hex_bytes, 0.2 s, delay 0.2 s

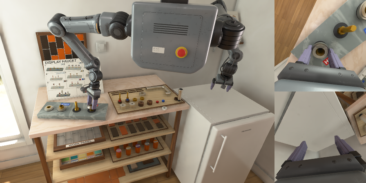R 594 578 1145, 11 88 46, -97 0 23, 94. L -276 693 1051, -16 98 -13, -64 0 77, 55. Base. Camera 766, 2 48 88, 100 -4 0

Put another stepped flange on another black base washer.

8008008008008008000007FD80082F80571D803841800800800
